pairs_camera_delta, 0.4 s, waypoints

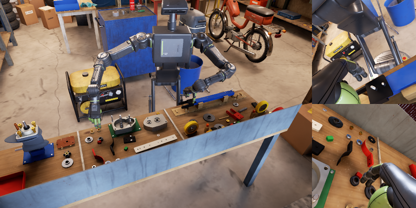R -369 124 1413, -1 77 64, 8 64 -77, 52, tips 15 14 124, 23 80 125, 6 80 125, -10 40 66, -22 39 60. L 251 -39 1599, 0 76 65, 44 58 -68, 61, tips 15 -8 125, 24 -85 126, 6 -85 125, -10 -41 60, -21 -39 54. Base. Camera 1089, 1 -77 -64

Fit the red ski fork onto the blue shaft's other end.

R: position x=+0 y=-1 z=-1 rotation rx=-0.1 ry=+0.0 rz=+0.1 grip=+1 thumb thumb_x=+0 thumb_y=+0 thumb_z=+0 index index_x=+0 index_y=+0 index_z=+0 middle middle_x=+0 middle_y=+0 middle_z=+0 ring ring_x=+0 ring_y=+0 ring_z=+0 little little_x=+0 little_y=+0 little_z=+0 | L: position x=+82 y=-9 z=-26 rotation rx=+0.3 ry=-17.8 rz=-14.9 grip=+6 thumb thumb_x=+0 thumb_y=+3 thumb_z=+0 index index_x=+0 index_y=-3 index_z=+0 middle middle_x=+0 middle_y=-3 middle_z=+0 ring ring_x=+0 ring_y=+0 ring_z=+3 little little_x=+0 little_y=+0 little_z=+3
